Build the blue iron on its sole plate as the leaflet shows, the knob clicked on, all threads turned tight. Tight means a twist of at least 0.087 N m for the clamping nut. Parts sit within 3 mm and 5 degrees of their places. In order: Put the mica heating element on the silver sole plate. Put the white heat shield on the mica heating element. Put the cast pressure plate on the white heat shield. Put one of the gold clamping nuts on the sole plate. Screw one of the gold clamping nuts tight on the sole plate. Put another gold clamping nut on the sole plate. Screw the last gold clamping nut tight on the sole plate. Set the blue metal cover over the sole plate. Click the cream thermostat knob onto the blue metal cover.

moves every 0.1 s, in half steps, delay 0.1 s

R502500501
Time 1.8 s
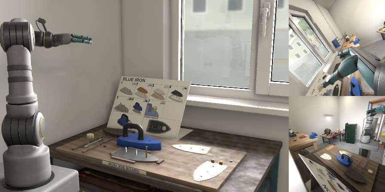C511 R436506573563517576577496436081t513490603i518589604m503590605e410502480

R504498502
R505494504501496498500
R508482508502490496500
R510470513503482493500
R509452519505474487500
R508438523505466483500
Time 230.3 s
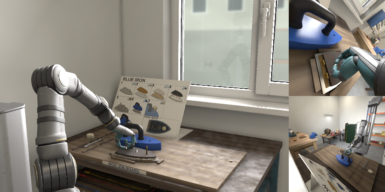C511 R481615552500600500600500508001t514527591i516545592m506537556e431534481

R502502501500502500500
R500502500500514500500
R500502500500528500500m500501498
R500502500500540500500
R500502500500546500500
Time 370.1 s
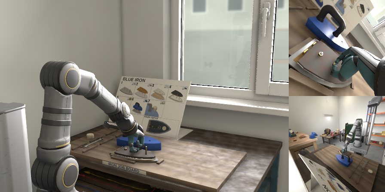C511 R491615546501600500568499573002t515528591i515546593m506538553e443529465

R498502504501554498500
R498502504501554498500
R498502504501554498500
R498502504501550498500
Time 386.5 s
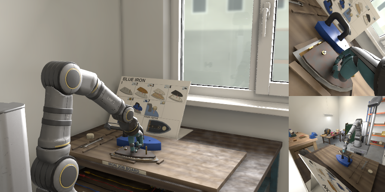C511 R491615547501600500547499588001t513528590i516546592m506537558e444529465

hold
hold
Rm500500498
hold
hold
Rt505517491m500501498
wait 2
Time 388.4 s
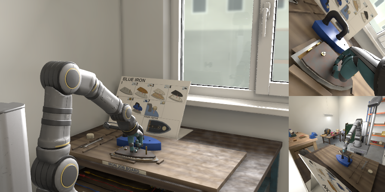C511 R491615547501600501555499584001t512528590i516546592m506538553e444529465

R503502497500516500500
R503502497500518500500
R503502497500518500500
R503502497500518500500
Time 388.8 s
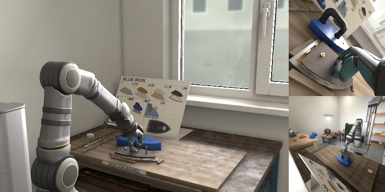C511 R491615547502600500561499579001t512528590i516546592m506538553e443529465

R504502495500514500500t507517490
hold
hold
hold
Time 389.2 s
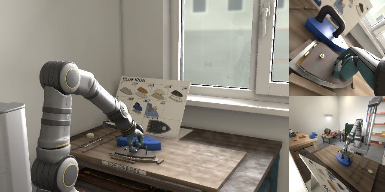C511 R491615547502600500566499575001t511528590i516546592m506538553e443529465

hold
hold
R504502495500516500500
R504504495500528500500
R506504496500540500500
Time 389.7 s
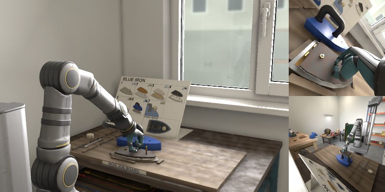C511 R491615547502600500568499573001t512528590i516546592m506538553e443529465

R506502496500542500500
R506502496500532500500t508517489
R506502496500520500500
hold
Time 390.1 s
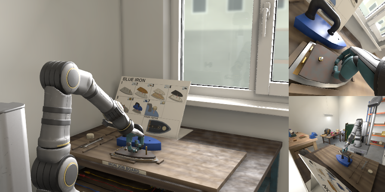C511 R491615546502600500581499559002t512527591i516545592m506538553e443529467

hold
Rt499512494i503484488
hold
R501498498t499512494
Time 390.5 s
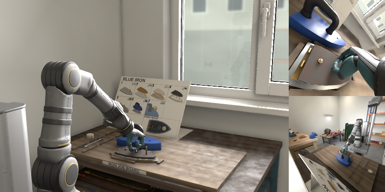C511 R491615547502600500582499557000t518535588i517542591m506538553e443529467

Rt500513492i504484488
R501500498
Rt500513492
R501498498i504484488
Rt500512492i504485488
Rt500512491
R501500498i504486488
Rt500511491
Rt500508493i503490491m500500501
Rt499499498i501501497m500500503
Rt498489502i499513501m499499508
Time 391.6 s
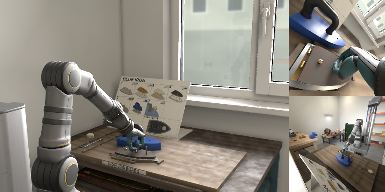C511 R491615547501600500582499557000t517534588i516542590m506537554e443529467

Rt497486503i498517502m499500505
Ri498513503m500500505
Ri499505501m500500504
Rt500499500
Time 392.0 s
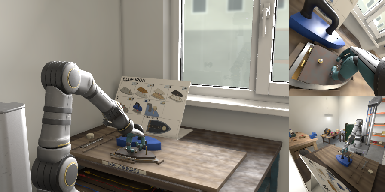C511 R491615547502600500582499557013t515521590i515557592m505537561e443529467

Rt500501500i500499500
Rt500502500i500498500
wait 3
R501500492t500503500i500495500
R500500485t500504500i500494500
R500500485i501494499
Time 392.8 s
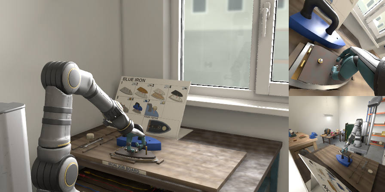C511 R491615546502600500582499557008t515524591i515553592m505537563e443529467

R500500489t500503500i501494499
Ri501494500
Rt500502500i499500500
Rt500502500i500501499
